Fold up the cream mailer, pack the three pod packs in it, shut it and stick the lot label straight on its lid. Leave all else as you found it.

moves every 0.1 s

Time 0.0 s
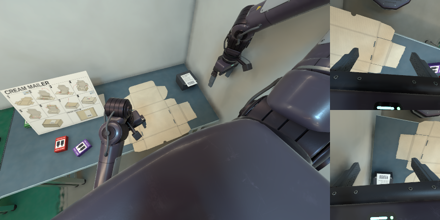C559 R573629369500600500416500446110e588506314 L467647307500600500416500445110e455623222 E466559

R500499498 L500499498
E510499
E536496
E568493
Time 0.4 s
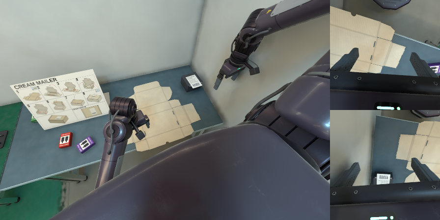C559 R585629362500600500412500453110e594506306 L473647310500600500412500453110e454623226 E471559

L499500499 E595491
E604490
E594491
E564494
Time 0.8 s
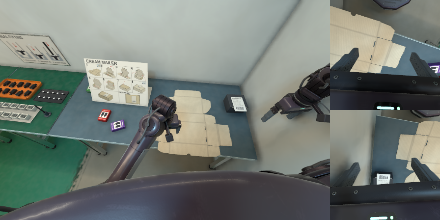C556 R630629317500600500400500494110e616507262 L506647315500600500400500493110e455624247 E496556

hold
hold
hold
hold
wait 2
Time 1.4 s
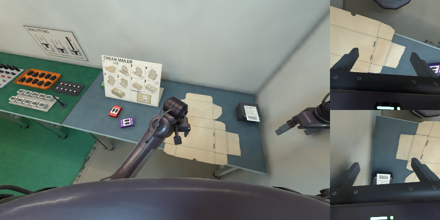C556 R636629307500600500400500501110e617507253 L512647314500600500400500501110e456624250 E500556

R495498500 L505490510508502499500
R490497501 L512480524516505498500
R485496502 L519468537525509496500
R482495502 L525458544531511495500
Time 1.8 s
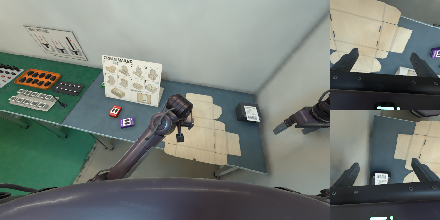C556 R632629308500600500400500501110e617506253 L518639324504597523400502509110e453623258 E500556

R480495502 L531452541533514494500
R480495502 L535448534533517493500
R480496501 L538447523532520493500
R480496502e496497505 L540449512530523494500
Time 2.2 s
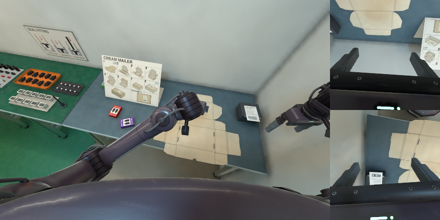C556 R624627309500600500400500501110e616505253 L534617339524574563406501535110e443615277 E500556

R480495502 L538457500527527496500
R480495502 L534466490524530498500
R481495502 L525480481518532502500e483493504
R481496502 L514495475513533506500e488508487
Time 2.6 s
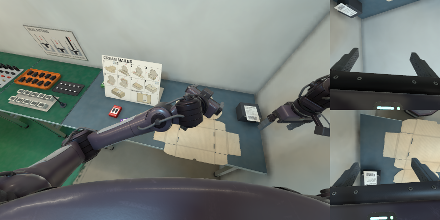C556 R615625311500600500400500501110e615504254 L549603336555550567430484569110e435607287 E500556

R483496502 L496510476506529510500e496520473
R484496501 L479520481501523513500e503520474
R485496501 L468524484497519515500e497503495
R484497502e503505503 L455526489493513517500e485484518
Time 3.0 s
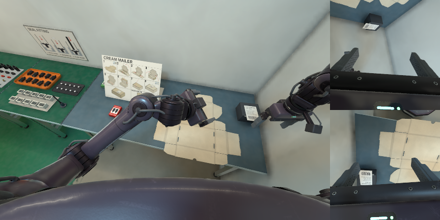C556 R609624312500600500400500501110e614503256 L543610328567559545465472589110e433612280 E500556

R482496503e507509502 L442526494490508519500e472468531
R481496502 L434522497487504519500e461454535
R481495502 L430516497486499519500e452439533
R480495502 L427509496486495518500e449427526
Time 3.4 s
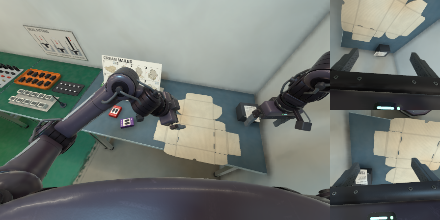C556 R601623314500600500400500501110e615505256 L516620326550581529478479595110e415593292 E500556

R480495501 L427503494485492516500e452424514
R480496501 L428498491484489515500e460427503
R481496502e500504509 L432494488485487514500e467434494
R485497501e503507506 L445492489488488510500e476449490
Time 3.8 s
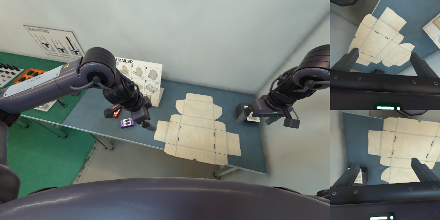C556 R593621315500600500400500501110e615505259 L485620323526595515466494594110e397562294 E500556

R490497501e502506505 L461493491491491507500e485466490
R495498500e501503504 L480496494494495504500e494482496
L494498498
hold
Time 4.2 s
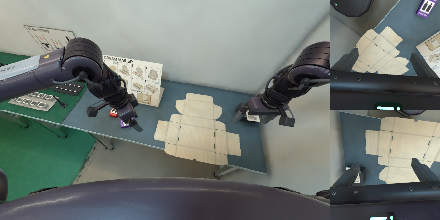C556 R590621316500600500400500501110e616507260 L475618321519598508458500591110e393553291 E500556

hold
hold
hold
R499498498 L499499498
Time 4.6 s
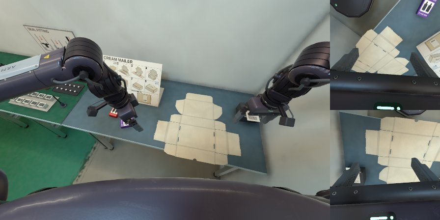C556 R590621316500600500400500501110e616507260 L475618321519598508458500591110e393553291 E500556

R499498497 L498499497
hold
hold
R499499499
hold
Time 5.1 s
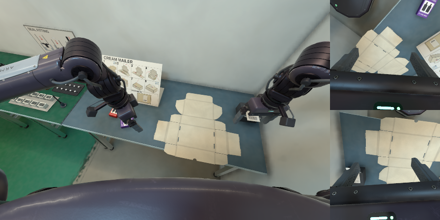C556 R590620316500600500400500501110e616506259 L474618320519598508458500591110e392553291 E500556

B500501498
B502505489
B504511476
B506517464
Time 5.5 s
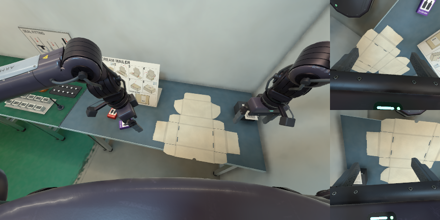C556 R590620316500600500400500501110e615507260 L474618321519598508459500591110e392553291 E500556

B507522453
B509527443
B511530436
B512532431
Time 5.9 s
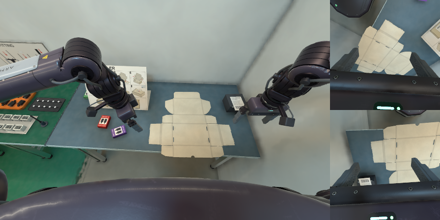C556 R590620316500600500400500501110e616506260 L474618321519598508458500591110e392553291 E500556

B513533427
B513534426
B513533428
B512531432
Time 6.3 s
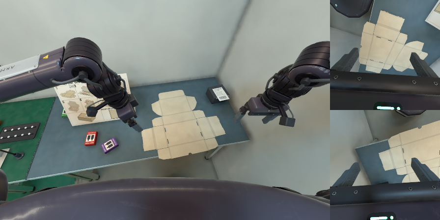C556 R590620316500600500400500501110e616507260 L474618321519598508459500591110e393553291 E500556

B510528438
B508525447
B507520457
B505515468
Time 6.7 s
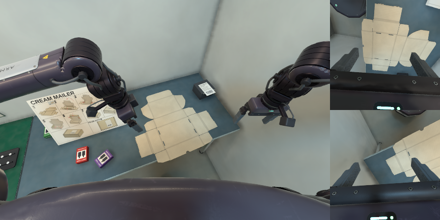C556 R590620316500600500400500501110e616506259 L474618320519598508459500591110e393553291 E500556

B503509480
hold
hold
hold
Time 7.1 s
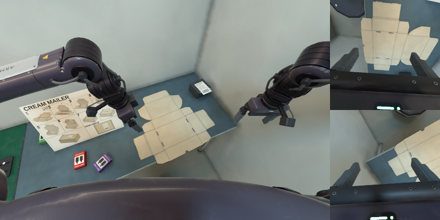C556 R590620316500600500400500501110e616506259 L474618320519598508459500591110e393553291 E500556

hold
hold
hold
hold
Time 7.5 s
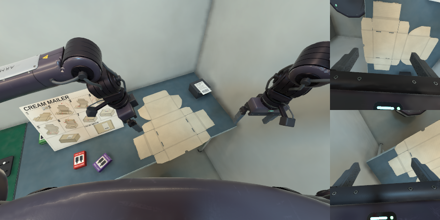C556 R590620316500600500400500501110e616506260 L474618320519598508458500591110e392553291 E500556

R500499499
R503499499501501501500
R506498499501503501500
R508497500502504501500
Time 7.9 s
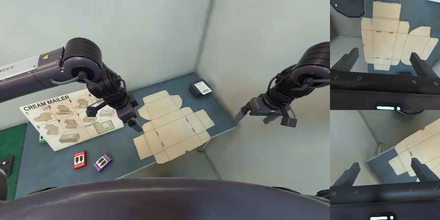C556 R591620316499600500400499503110e617507258 L474618320519598508459500591110e392553291 E500556

R510497501503506502500
R511498501503507503500
R513499501503507504500
R514500500503508505500
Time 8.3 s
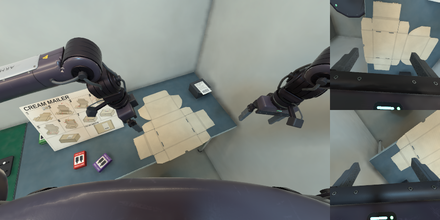C556 R596619317494600505401494513110e621510252 L474618320519598508459500591110e392553291 E500556

R513502500503509505500e514518484
R511504500503509506500e515522484
R508506500503508508500e514523485
R505508500503508509500e514526485
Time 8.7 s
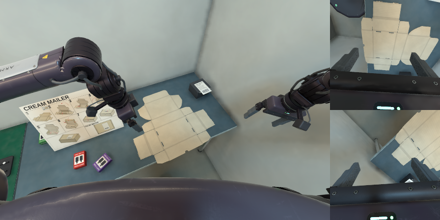C556 R601621318485598511405483525110e627519243 L474618321519598508459500591110e392553291 E500556

R500511500503508509500e513531487
R495514501503507510500e512535489
R488517503502505511500e511539494
R481518505501504511500e509542500
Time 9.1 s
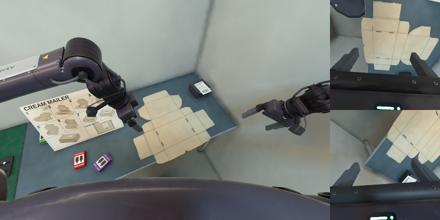C556 R600628319471594517412467534110e632534238 L474618321519598508459500591110e392553291 E500556

R473519506501502512500e506544504
R466518509501499512500e505543509
R459517511501497511500e501544515
R453516512500495510500e497543520
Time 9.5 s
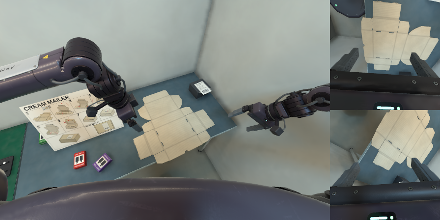C556 R585637324454587518420451533110e634552241 L474618321519598508459500591110e392553291 E500556

R448512513501493510500e494538528
R444508514501490508500e490533535
R443507511501488506500e487527538
R443504511502487504500e484519542
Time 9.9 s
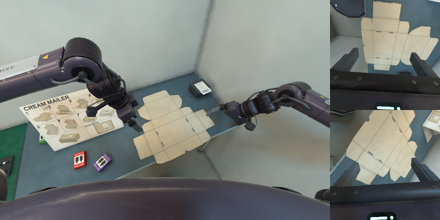C556 R561642330441580511423440521110e630566255 L474618320519598508458500591110e392553291 E500556

R444501509502486502500e481513544
R448499507502485499500e478507546
R452498505503484497500e476501545
R458497504504484495500e475494543
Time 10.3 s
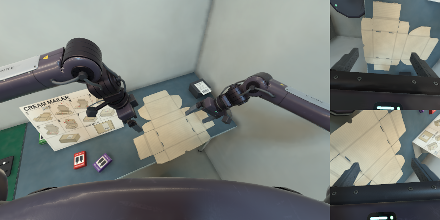C556 R538642334440580499420440501110e622569274 L474618320519598508459500591110e392553291 E500556

R465497504505484493500e473488542
R471497505505485492500e472485538
R478497506505486491500e471481535
R485497507506487489500e471475532
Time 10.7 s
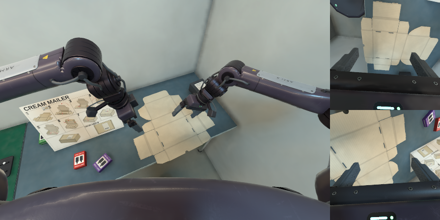C556 R525641337452587492416451477110e610563291 L474618320519598508459500591110e393553291 E500556

R490495509507488488500e471474528
R495494510507489488500e473474521
R500494511507490488500e474475518
R504494513507492488500e476475515
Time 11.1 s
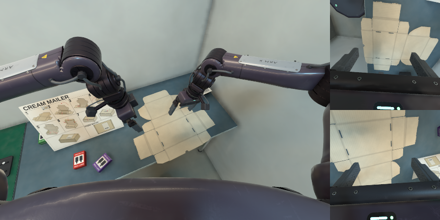C556 R523639342470595495414471458110e599550301 L474617320519598508459500591110e393552290 E500556

R506492513507493489500e475474512
R507492513506494489500e477478510
R508492512506495490500e481483507
R507492511505496492500e483484505
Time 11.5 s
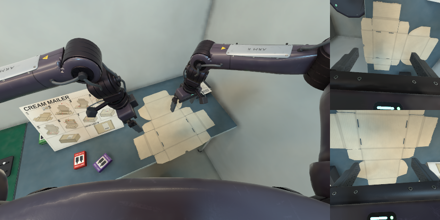C556 R526636348487599502415490448110e591541305 L474618320519598508459500591110e393553290 E500556

R507493509504497494500e485487504
R505494507504498495500e488490503
R504495504503498496500
R503497501
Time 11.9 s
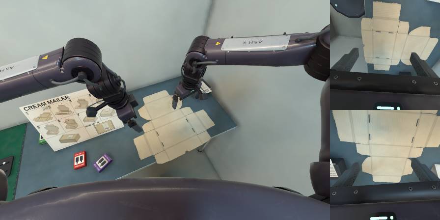C556 R528634352495600507417499444110e587535305 L474618320519598508459500591110e393553290 E500556

hold
R501499499
hold
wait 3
R501500498
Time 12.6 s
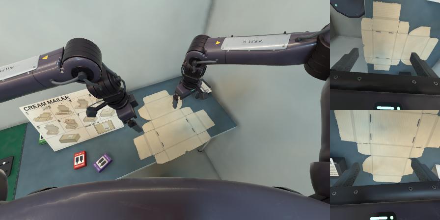C556 R528633353495600507417500444110e587535305 L474618320519598508459500591110e393553290 E500556

R502500498
R502500499
hold
hold
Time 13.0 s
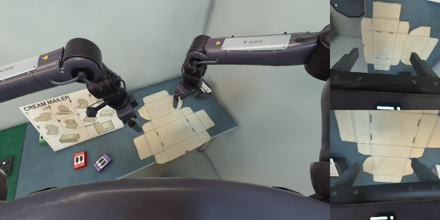C556 R529634353495600507417500444110e587535305 L474618320519598508459500591110e393553290 E500556

hold
R500501498 L500501499
R500505498e497506501 L501505499e501507501
R501511499e497512501 L501511498e501513501
R501516499e498518501 L500516499e501517501
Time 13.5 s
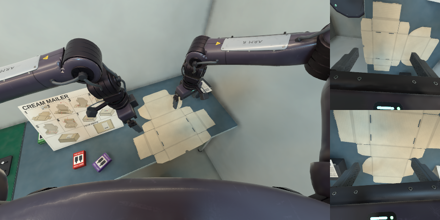C556 R529634352495600507417500444110e587535305 L474618320519598508459500591110e393553291 E500556

R500520499e497522502 L500520499e501520501
R500524499e497523502 L501524499e501522501
R500521499e497521501 L501521499e501521501
R501520499e498522501 L500520498e501521501
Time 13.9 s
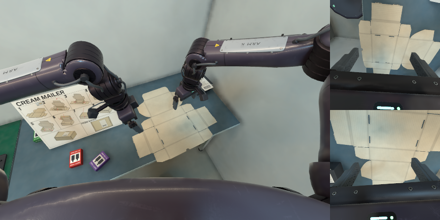C556 R529636352495600507417500444110e586536306 L474620320519598508458501591110e393553290 E500556

R501519499e498522501 L500519498e501521501
R501519498e498522501 L501520499e501521501
R500519499e498522501 L501520499e501521501
R500520499e497522501 L500520499e501521501
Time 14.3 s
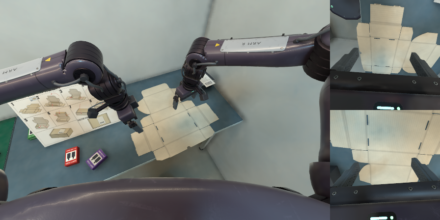C556 R529635353495600507417500444110e587536306 L474620320519598508459500591110e393553291 E500556

R500520499e497522501 L500520499e501521501
R500520499e498522501 L501519499e501521501
R501519499e498522501 L501519498e501521501
R501520498e498522501 L500520499e501522501
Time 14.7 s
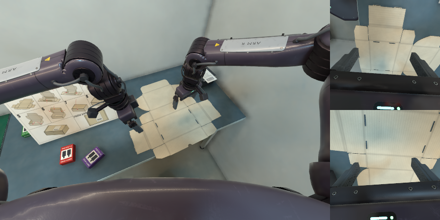C556 R529635353495600507417500444110e586536306 L474619320519598508459500591110e393553290 E500556

R501520498e498522501 L500520499e501522501
R500520499e498522501 L501520499e501521501
R500520499e497522501 L501520499e501521501
R501519499e498522501 L500519499e501521501
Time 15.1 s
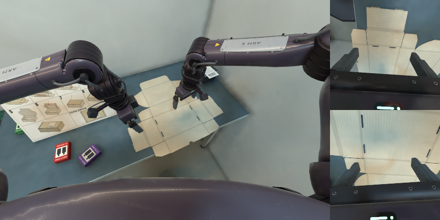C556 R529635353495600507417500444110e586536306 L474619320519598508459500591110e393553291 E500556

R501516499e498520501 L500516499e501519501
R500511499e498515500 L501511498e501515501
Re499508500 L501505499
R501501498
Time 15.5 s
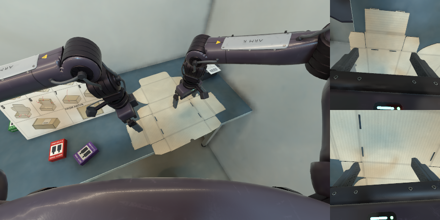C556 R529633353495600507417500444110e587535305 L474617320519598508459500591110e393552291 E500556

hold
L500500498
hold
L501500499500500500460
